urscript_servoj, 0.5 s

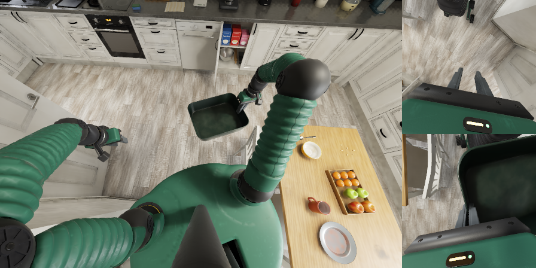R joints 30 32 0 102 11 51 -37, 450 -377 992, 0 17 -99, 0 99 17, 4. L joints -2 -1 -16 131 5 36 -18, 418 264 1083, 26 0 -97, 0 100 0, 35. Torso joints 866. Base. Camera 96 -20 1662, 38 -13 -91, -31 -95 0
servoj([0.5263, 0.5624, 0.0004, 1.7755, 0.1881, 0.8944, -0.6545]) # right
rq_move(246) # right
servoj([-0.0428, -0.0169, -0.2764, 2.2819, 0.0955, 0.6198, -0.3086]) # left
rq_move(174) # left
set_torso([0.866])
set_base([0.000, 0.000, 0.0000])

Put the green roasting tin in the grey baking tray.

servoj([0.5499, 0.5809, 0.0129, 1.7444, 0.2115, 0.9330, -0.6791]) # right
rq_move(255) # right
servoj([-0.0432, -0.0058, -0.2761, 2.2738, 0.0999, 0.6188, -0.3108]) # left
set_base([0.025, 0.002, 0.0000])
